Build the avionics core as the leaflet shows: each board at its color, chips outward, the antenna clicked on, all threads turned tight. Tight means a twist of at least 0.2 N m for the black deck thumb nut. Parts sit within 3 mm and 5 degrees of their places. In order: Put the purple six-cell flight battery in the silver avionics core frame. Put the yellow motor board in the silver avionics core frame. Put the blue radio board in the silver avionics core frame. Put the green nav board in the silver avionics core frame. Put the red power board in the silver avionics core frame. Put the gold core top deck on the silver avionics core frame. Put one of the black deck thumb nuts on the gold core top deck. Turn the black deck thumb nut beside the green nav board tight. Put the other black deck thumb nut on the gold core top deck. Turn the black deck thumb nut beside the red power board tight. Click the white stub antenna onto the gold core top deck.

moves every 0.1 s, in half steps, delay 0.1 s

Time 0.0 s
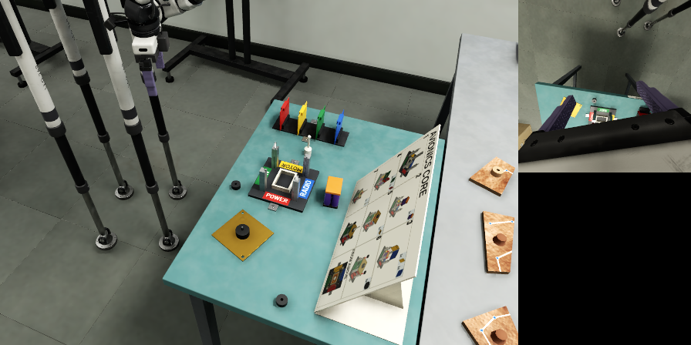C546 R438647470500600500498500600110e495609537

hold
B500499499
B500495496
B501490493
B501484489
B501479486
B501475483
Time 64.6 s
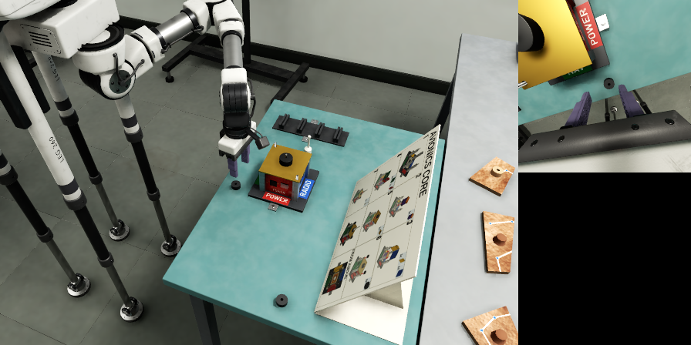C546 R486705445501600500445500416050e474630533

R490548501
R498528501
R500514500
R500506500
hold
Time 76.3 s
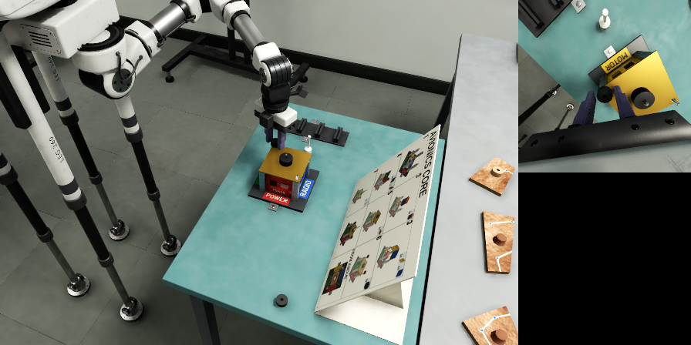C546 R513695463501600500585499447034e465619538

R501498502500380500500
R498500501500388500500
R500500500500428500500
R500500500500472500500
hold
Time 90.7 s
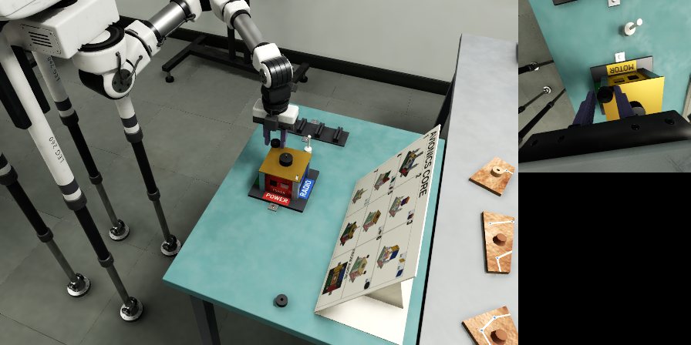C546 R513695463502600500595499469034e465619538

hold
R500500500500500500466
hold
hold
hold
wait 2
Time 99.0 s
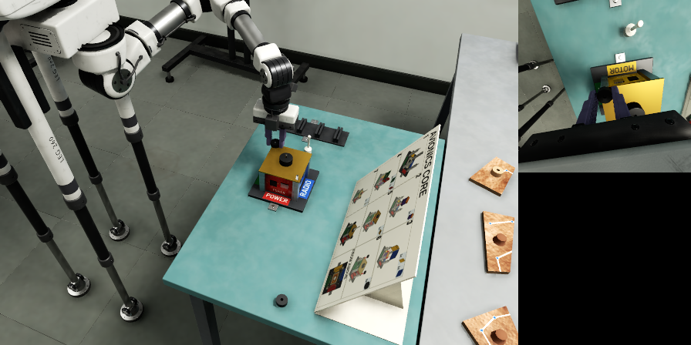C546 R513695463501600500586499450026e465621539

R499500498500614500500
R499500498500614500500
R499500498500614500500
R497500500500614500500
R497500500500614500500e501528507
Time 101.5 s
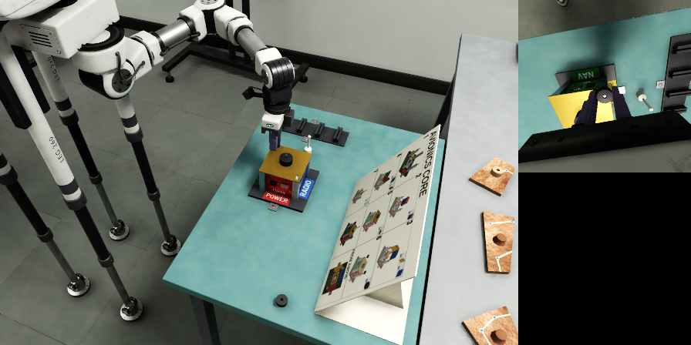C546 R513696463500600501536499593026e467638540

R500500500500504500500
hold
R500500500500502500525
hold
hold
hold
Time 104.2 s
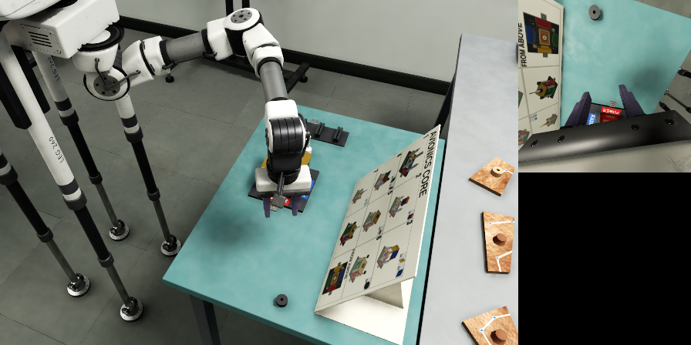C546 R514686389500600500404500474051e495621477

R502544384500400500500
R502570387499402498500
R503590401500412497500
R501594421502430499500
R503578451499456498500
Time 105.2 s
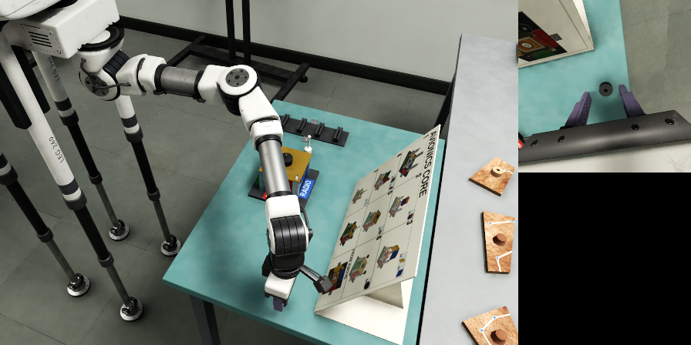C546 R515713358501600501463501407051e492636443

R501502502
hold
hold
hold
R498506501
R497514500
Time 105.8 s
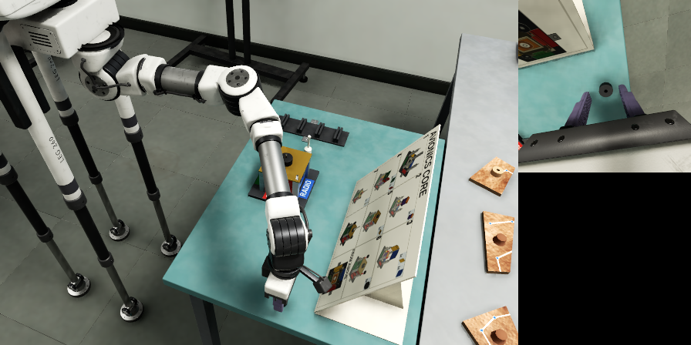C546 R515714358501600500463501407051e492636444

R497524500
R497526500
R500520500
R500512500
hold
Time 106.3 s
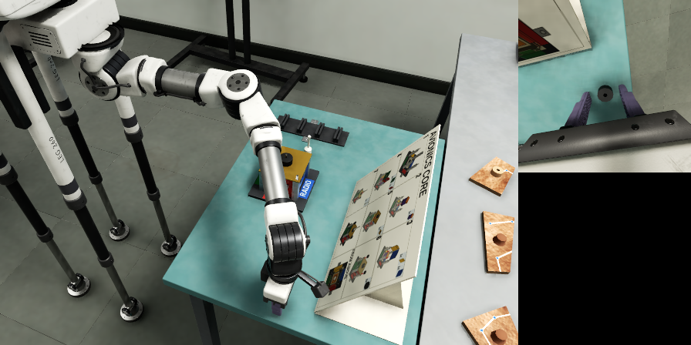C546 R514719358501600500463501407051e492639443

hold
hold
R500498500500500500460
R500500500500500500460
R500500500500500500460
R500500500500500500460
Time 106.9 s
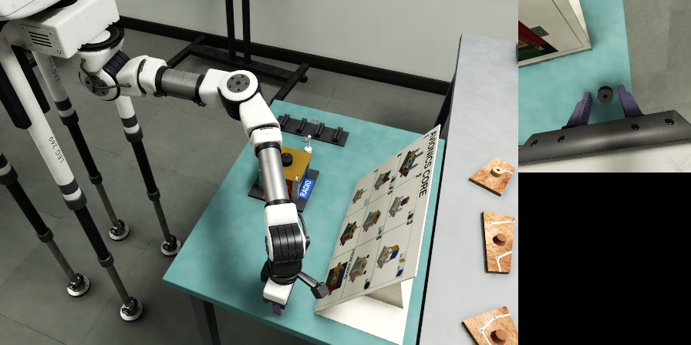C546 R514719358501600500463501407032e492639443

R500500500500500500468
hold
R500492500
R500478500
R502454506500496500500
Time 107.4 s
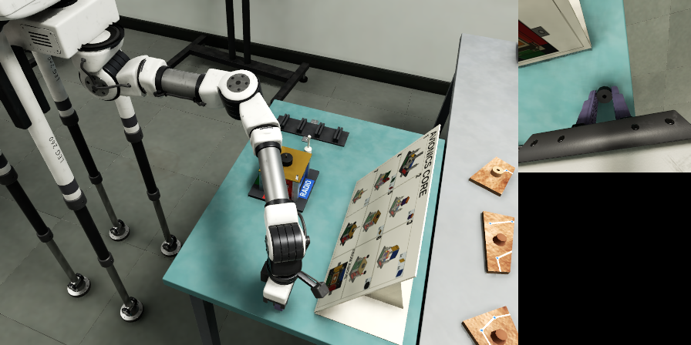C546 R514717358501600500463501407026e492638443

R504428517500488500500
R508408540500474500500
R512398571501454502500
R517406595500436503500
R519420610498424501500
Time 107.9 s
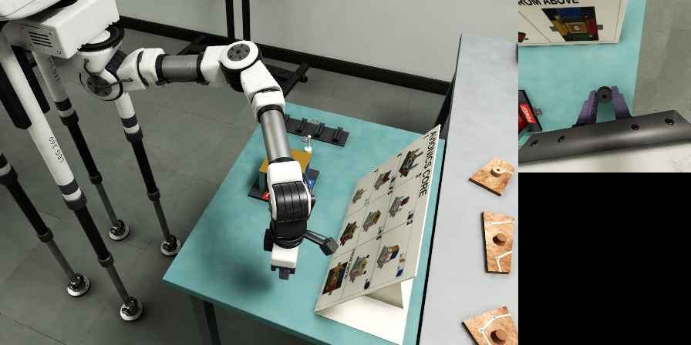C546 R517694372501600500494500400026e494623459

R521446618501420502500
R521472618501420502500e492464606
R521492618501418502500e493492607
R522500620501418502500e491502607
R522502620501420502500e484502602
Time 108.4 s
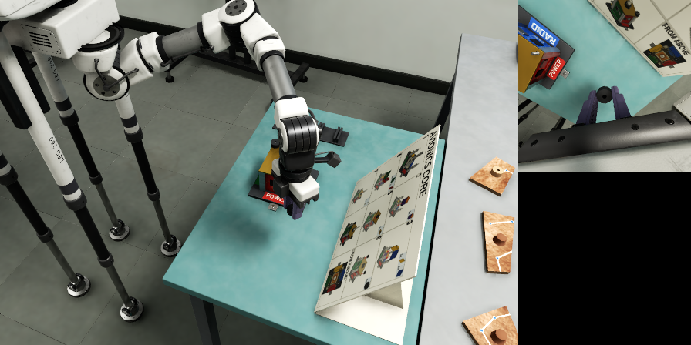C546 R522687403501600500563500423026e492615487

R521500618500420500500e480510600
R519500610500426500500e475506591
R517500595500434500500
R511504569501452502500
R506512539501472502500
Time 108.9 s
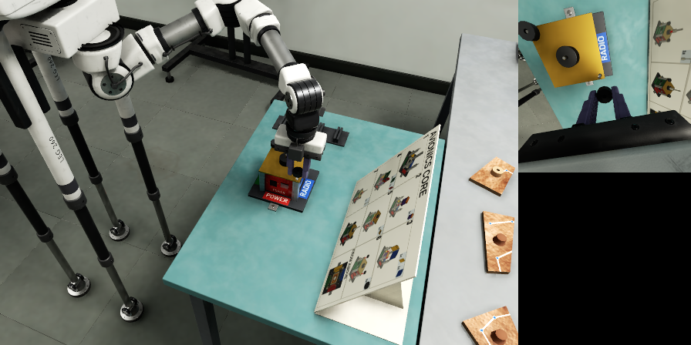C546 R526687430500600500597500474026e485614509

R504516517500488500500
R502516506
R501510502
R500506500
hold
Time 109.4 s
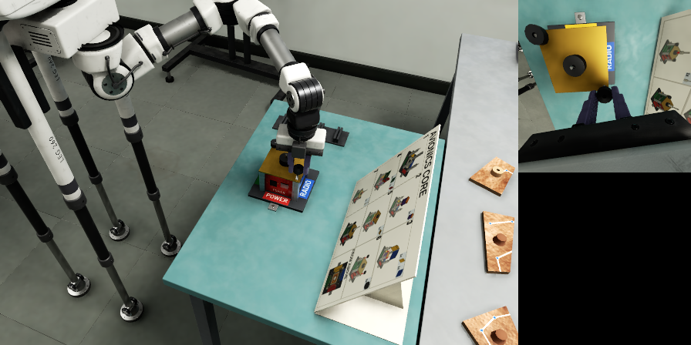C546 R527690432500600500598500479026e484615510

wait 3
R499502498
R497504497498500501500
R497506497
R499506498
R500508500
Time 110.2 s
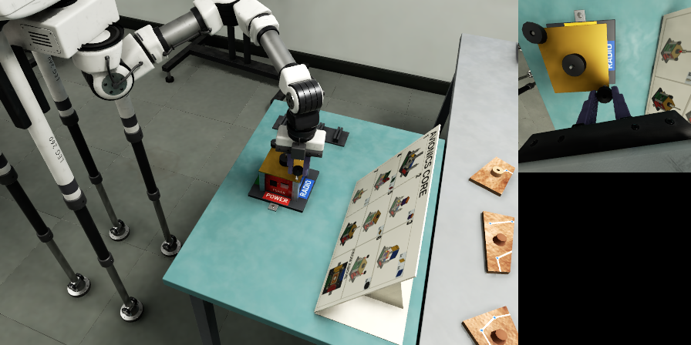C546 R526691432500600499598500479026e485616511

R500508500
R500508500
R500508500
R500508500
R500508500
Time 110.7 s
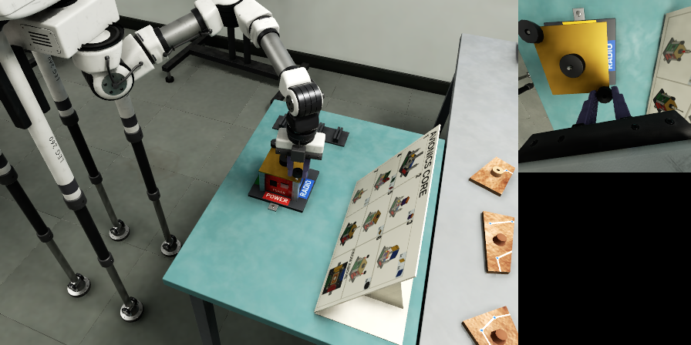C546 R526693432500600499598500479026e485617510

hold
hold
hold
R500504500
R500508500
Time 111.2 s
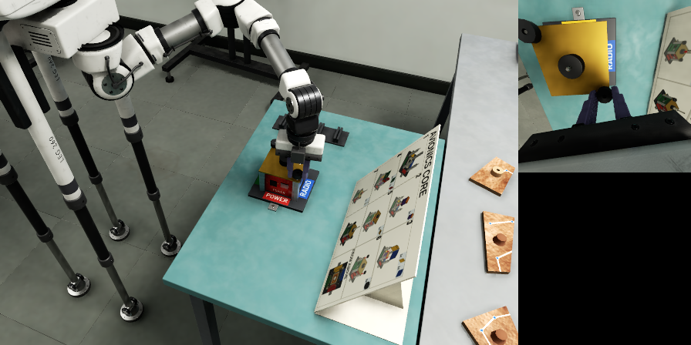C546 R526694432500600499598500479026e485617510

R500510500
R500506500
R502504499
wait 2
R500504500500546500500
R500504500500592500500
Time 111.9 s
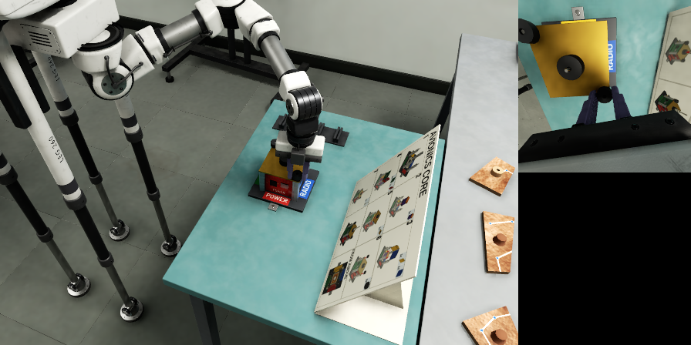C546 R526695432500600500597500476026e486619510

R502504499500612500500
R502504499500614500500
R502504499500616500500
R502504499500616500500
R502504499500616500500
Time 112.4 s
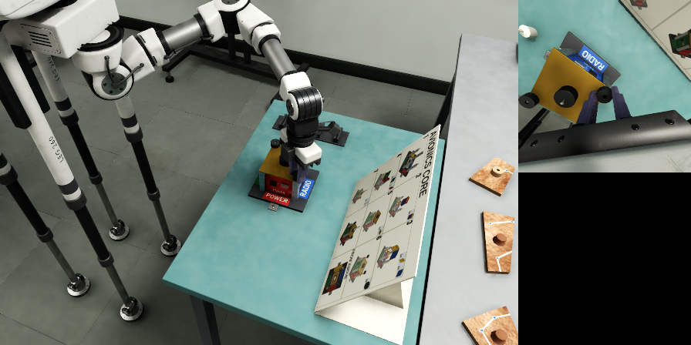C546 R526695432499600500531500405026e486624512

R502504499500614500500
R502504499500614500500
R502504499500616500500
R502504499500616500500
R503504497500616500500
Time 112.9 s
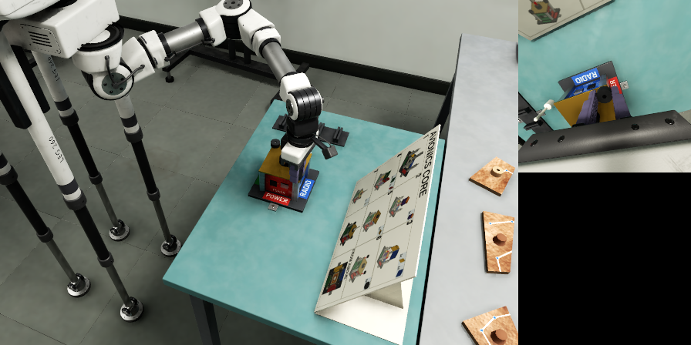C546 R526695432500600501433500426026e487628512

R502504496500614500500
R502504496500614500500
R502504496500616500500
R500504497499616498500
R500504497500616500500e501522504
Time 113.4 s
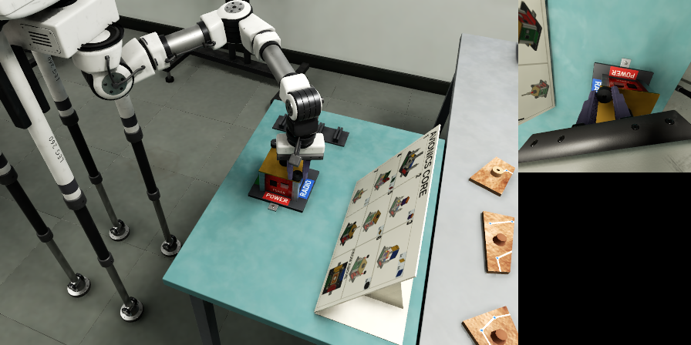C546 R526695432500600501402500520026e487631513

R500504497500616500500
R500504497498616501500
R500504497498614501500
R500502497500614500500
R500502497500616500500
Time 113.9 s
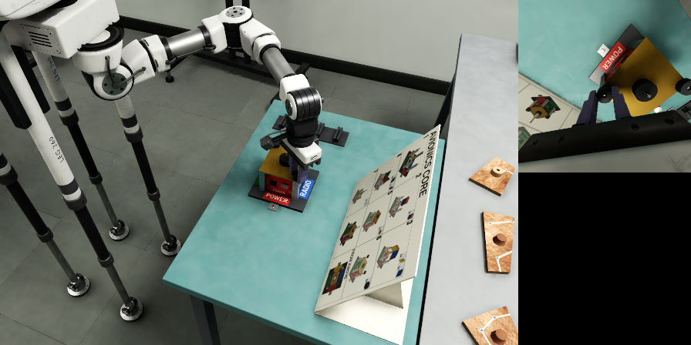C546 R526695432501600500468500595026e487635513

R500502497500616500500
R500502497500616500500
R500502497500616500500
R499502498500608500500
R499502498500568500500
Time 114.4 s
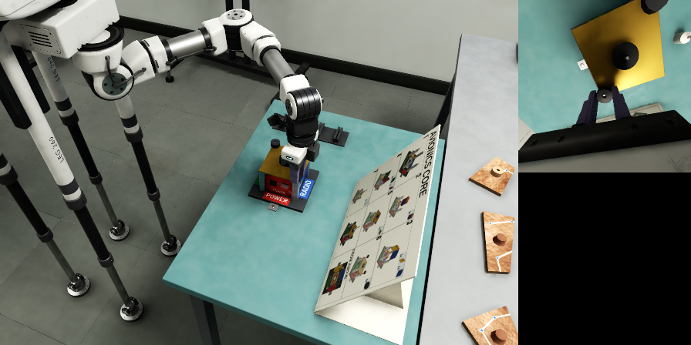C546 R526695432500600500566500575026e488637514

R499502498500526500500
hold
hold
R500502500500502500510
R500502500500502500508
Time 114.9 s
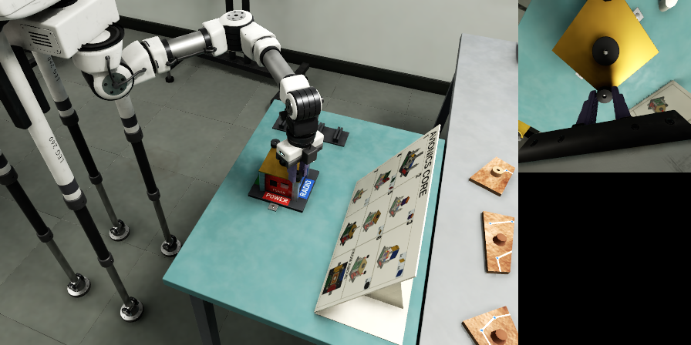C546 R526695432500600500580500561026e488637514

R499502498500500500500
hold
hold
hold
R500500500500492500500
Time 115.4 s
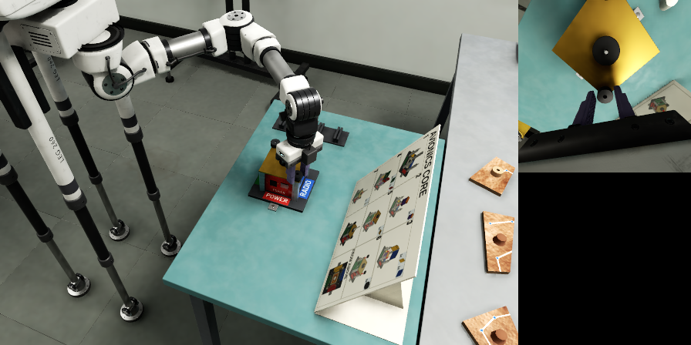C546 R526696432500600500580500560034e488637514

R503500500500452500500
R503498500500408500500
R500498500500386500500
R499498498500382500500
R500500500498380501500e500500500
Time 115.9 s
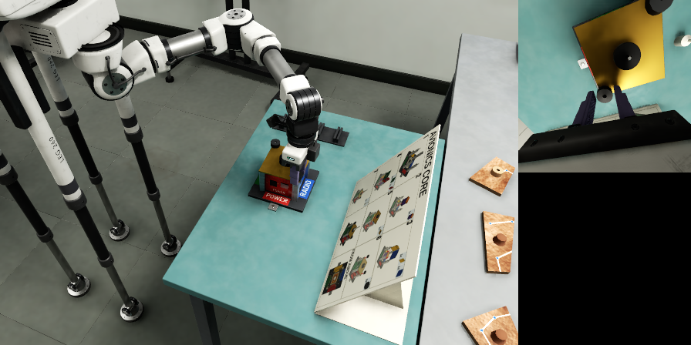C546 R526695432501600500525500597034e488635513

R501500502500380500500
R501500502500382500500
R500498500500382500500
R498498501500380500500
R500500500500380500500
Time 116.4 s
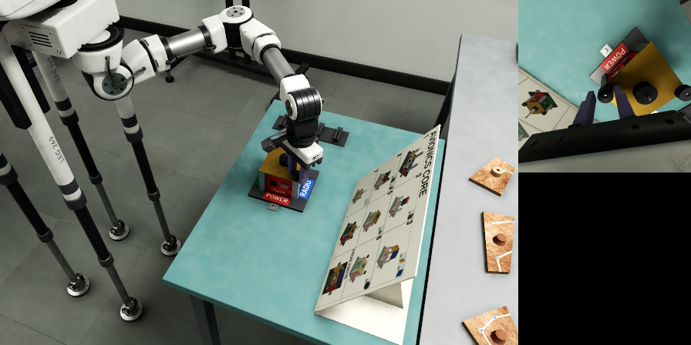C546 R526695432501600501426500567034e487632513

R499500498500382500500
R500500500500382500500
R500500500500382500500
R500500500500382500500
R500500500500382500500e498494501
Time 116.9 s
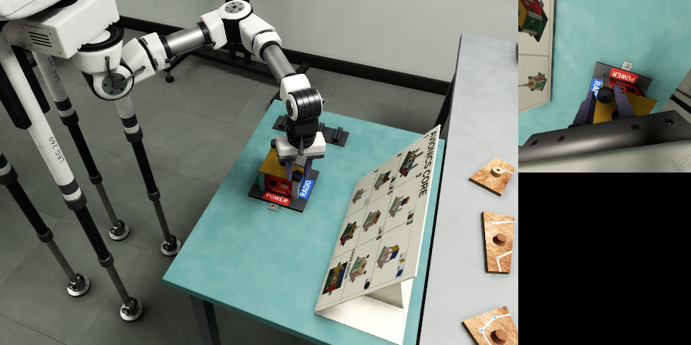C546 R526695432500600501406500465034e487629512

R500500500500380500500
R500500500500380500500
R500500500500382500500
R500500500500382500500
R500500500500380500500
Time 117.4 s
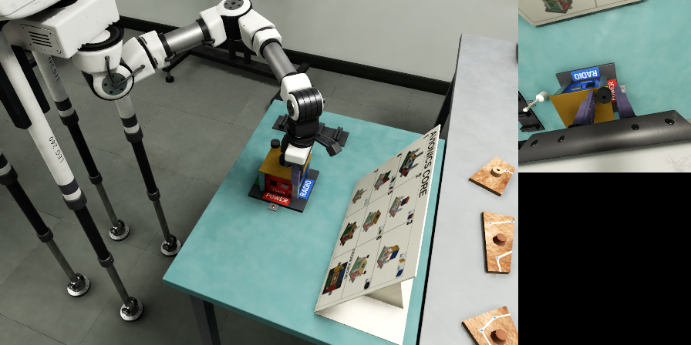C546 R526695432499600500487500401034e487625512

R500500500500380500500
R500500500500382500500
R500498500500382500500
R499500498500390500500
R500500500500430500500
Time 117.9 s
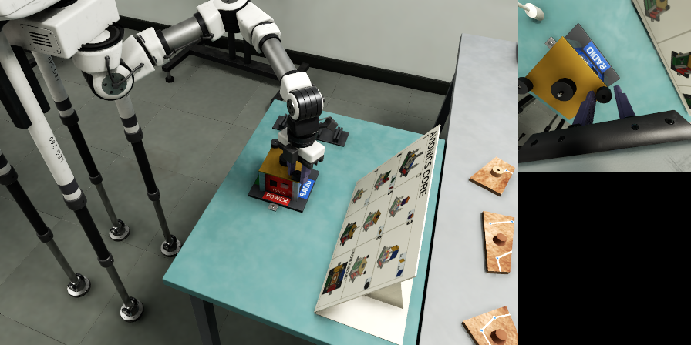C546 R526695432499600499582500443034e486619511

R500500500500474500500
hold
hold
R500500500500500500466
hold
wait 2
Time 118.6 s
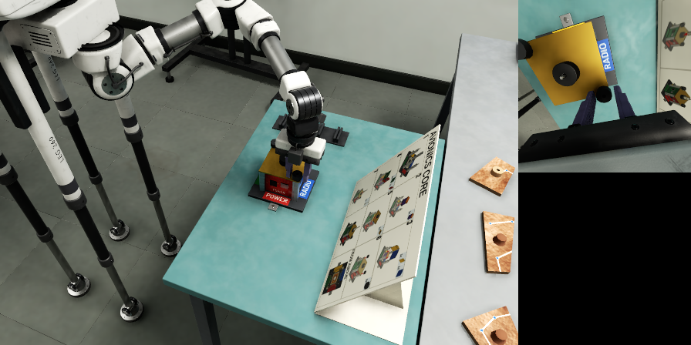C546 R526695432500600499592500461027e486618510

hold
hold
R500500500500508500500
R500500500500548500500e504518502
R500500500500592500500
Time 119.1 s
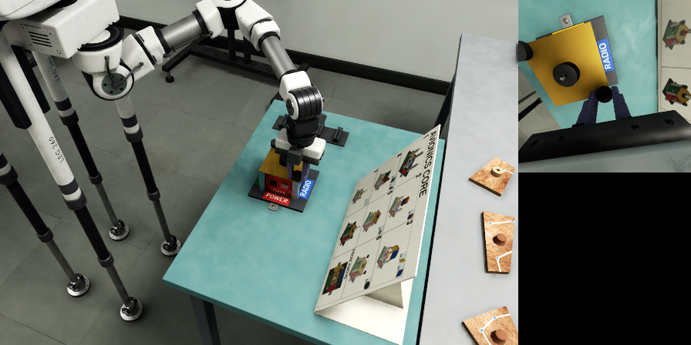C546 R526695432499600500586500449026e486620511

R502500499500614500500
R502502499500618500500
R502502499500620500500
R503502500500620500500
R502502499500618500500
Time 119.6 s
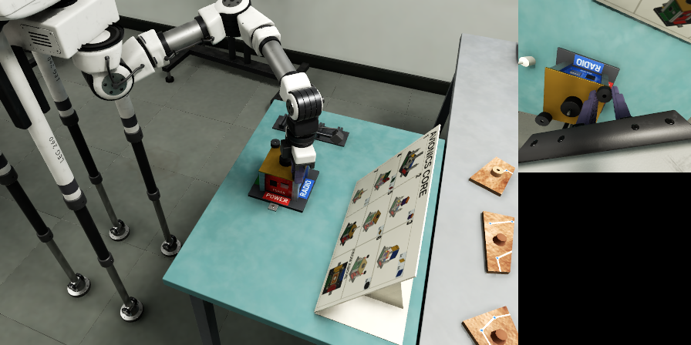C546 R526695432499600501496500400026e487625512

R503502497499618498500
R503502497499620498500
R503502497499620498500
R503502497499618498500
R502502496500618500500
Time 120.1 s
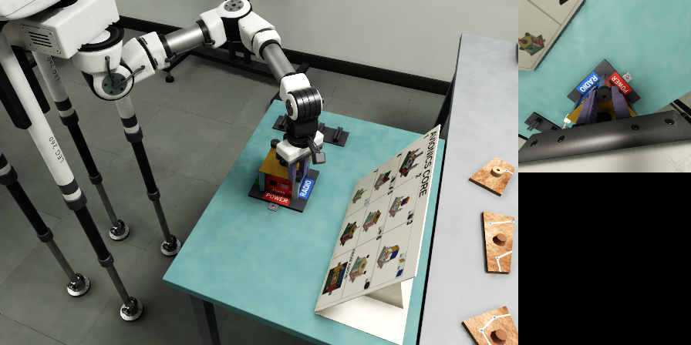C546 R526695432500600501410500457026e487629513

R502502496500620500500
R502502496497620500500
R502502496497620500500
R502502496500620500500
R499502496500618500500
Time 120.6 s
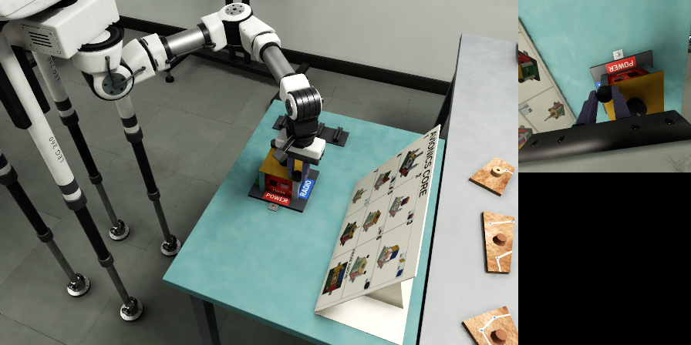C546 R526695432501600501421500561026e487632513

R499502496498618501500
R499500496498620501500
R499500496500620500500
R500500497500620500500
R499500498498620501500
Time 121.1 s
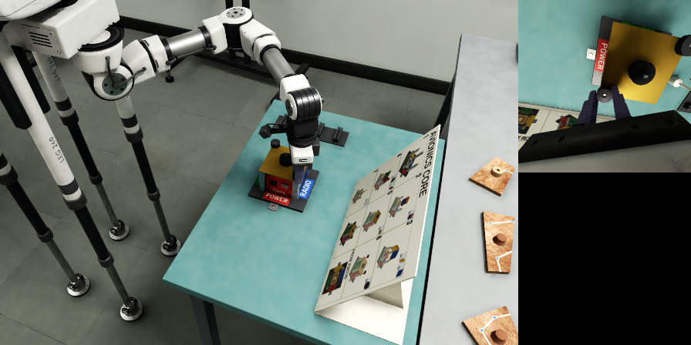C546 R527695432501600500517500599026e488635513

R499500498500618500500
R499500498500610500500
R499500498498570501500
R499500498498528501500
hold
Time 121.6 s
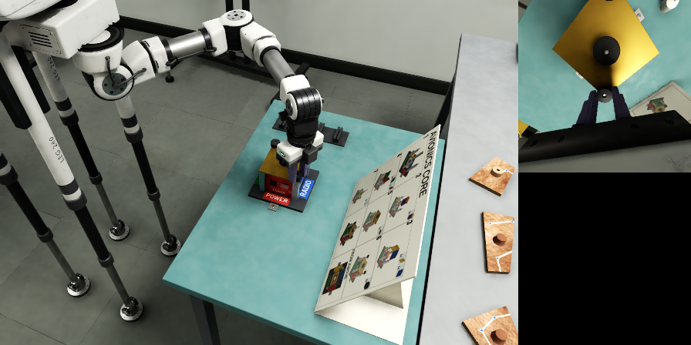C546 R526695432500600500580500560026e488636514

hold
R500500500500500500510
R500500500500500500508
hold
hold
R500500500498490501500
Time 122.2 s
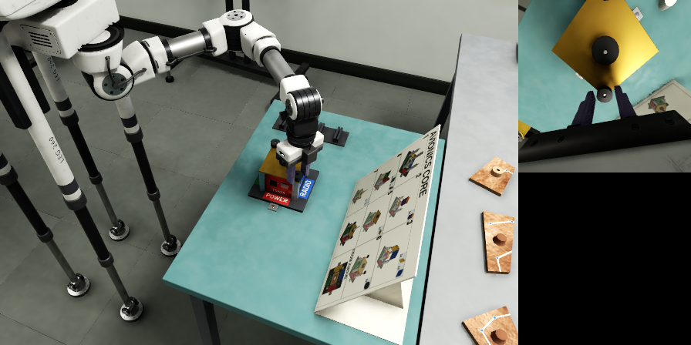C546 R526695432500600500580500560035e488636514

R500500500500450500500
R500500500500408500500e500500500
R500500500500386500500
R500500500500382500500
R500500500500382500500
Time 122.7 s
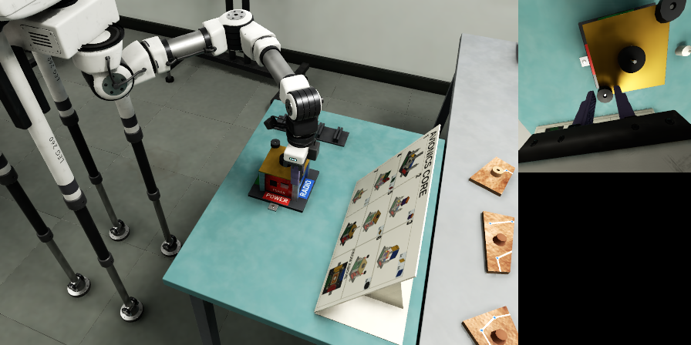C546 R526695432501600500514500599034e488635514

R500500500500382500500
R500500500500380500500
R500500500500380500500
R500500500498382501500
R500500500498382501500
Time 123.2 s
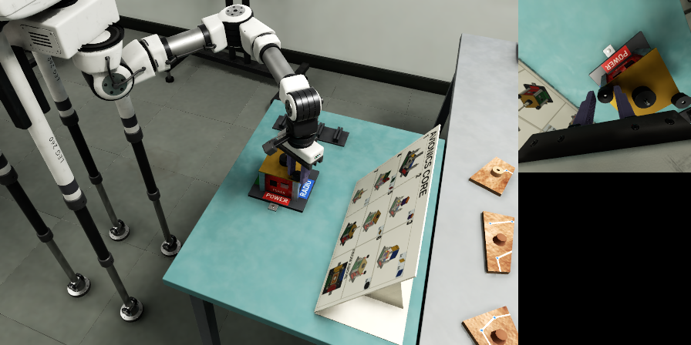C546 R526695432501600500419500559034e487632513

R500500500500382500500e498492501
R500500500500382500500
R500500500500380500500
R500500500500380500500
R500500500500382500500
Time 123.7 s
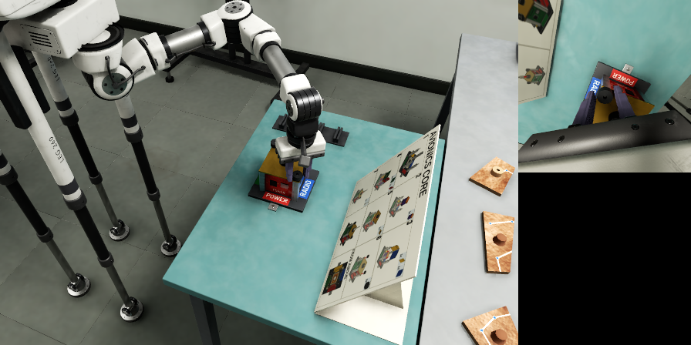C546 R526695432500600501411500455034e487629512

R500500500500382500500
R500500500500380500500e499490498
R500500500500380500500
R500500500500382500500
R500500500500382500500
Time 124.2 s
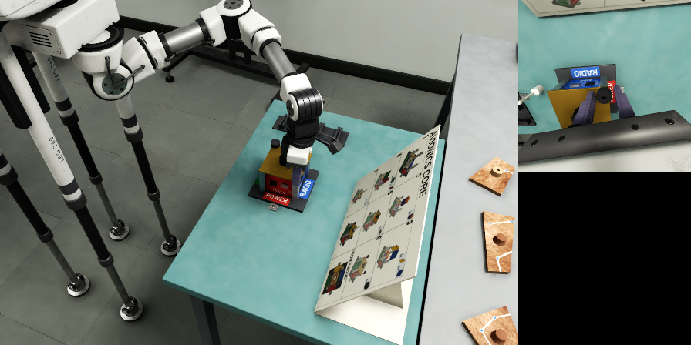C546 R526695432500600500499500400034e487625512

R500500500500382500500
R500500500500382500500
R500500500500380500500
R500500500500388500500e497486497
R500500500500430500500
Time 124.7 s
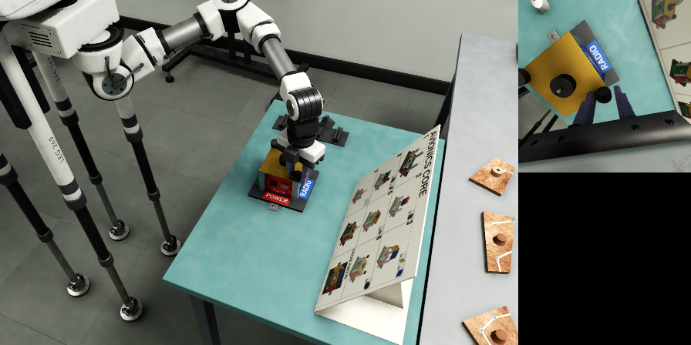C546 R526695432500600500587500451034e486620511

R500500500500474500500
hold
hold
R500500500500500500466
hold
hold
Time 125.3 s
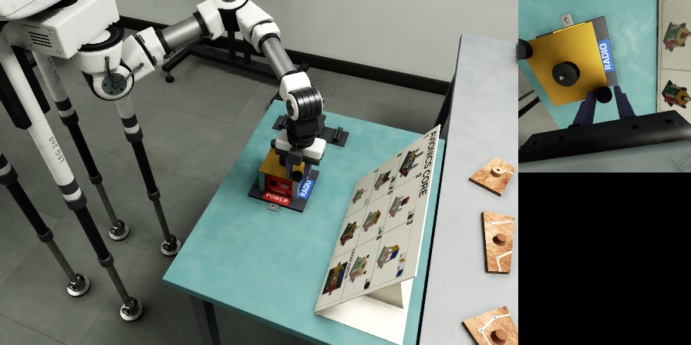C546 R526695432499600500592500462026e486620511

hold
R502500499500510500500
R502500499500550500500
R502500499500592500500
R502500499500614500500
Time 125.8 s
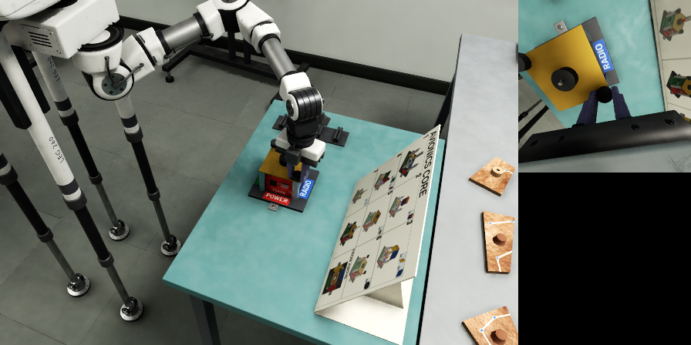C546 R526695432499600500574501433026e486622511

R502500499500620500500
R502500499500620500500
R502500499500620500500
R502500499500620500500
R502502499500620500500
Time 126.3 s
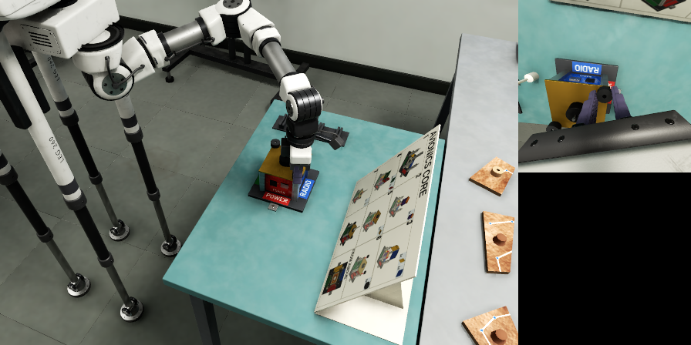C546 R526695432500600501475501403026e487626512

R503502497500620500500
R503500497500620500500
R503500497500622500500
R502500496500622500500
R502500496500620500500
